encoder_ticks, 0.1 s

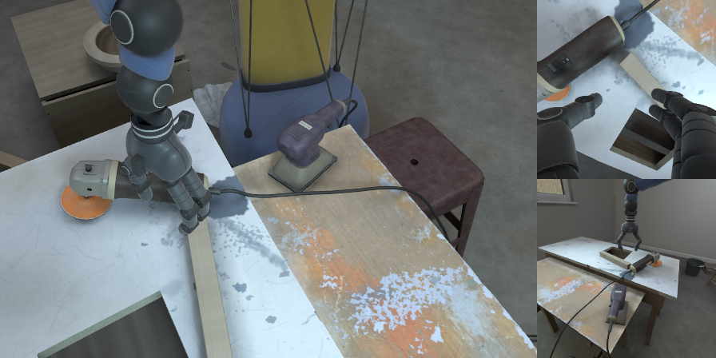R joints 107 45 -127 83 -67 13 85, 860 -466 218, 2 -3 -100, 74 67 -1, 79, tips 0 -51 176, 15 50 178, -15 50 179. Torso joints 624. Camera 1474 -424 997, -62 14 -77, 22 98 0
3267,2557,602,2993,1287,2192,3016,79,0,-51,176,15,50,178,-15,50,179,624

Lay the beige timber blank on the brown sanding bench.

3243,2538,627,2949,1283,2200,2891,79,0,-52,176,15,50,178,-15,51,179,624
